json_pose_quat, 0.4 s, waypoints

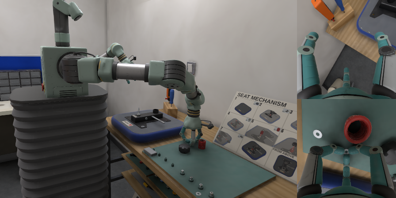R 568 -300 11, 0 0 -100, -100 3 0, 12, tips 0 -14 132, 12 7 133, -12 7 133. L 535 305 266, 50 -31 -81, -51 -86 1, 142, tips 0 82 147, 71 -41 147, -71 -41 147. Base. Camera -96 -1061 479, 46 85 -24, 88 -47 3
{"right": {"position": [0.568, -0.300, 0.011], "rotation": [0.002, -0.697, 0.717, 0.000], "gripper": 0.012, "thumb": [0.000, -0.014, 0.132], "index": [0.012, 0.007, 0.133], "middle": [-0.012, 0.007, 0.133]}, "left": {"position": [0.535, 0.305, 0.266], "rotation": [0.087, 0.918, -0.247, 0.296], "gripper": 0.142, "thumb": [0.000, 0.082, 0.147], "index": [0.071, -0.041, 0.147], "middle": [-0.071, -0.041, 0.147]}, "base": [0.000, 0.000, 0.000]}

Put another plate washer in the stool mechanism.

{"right": {"position": [0.566, -0.297, 0.036], "rotation": [0.024, -0.706, 0.707, -0.021], "gripper": 0.000, "thumb": [0.000, -0.012, 0.130], "index": [0.007, 0.004, 0.129], "middle": [-0.007, 0.004, 0.129]}, "left": {"position": [0.536, 0.305, 0.266]}}
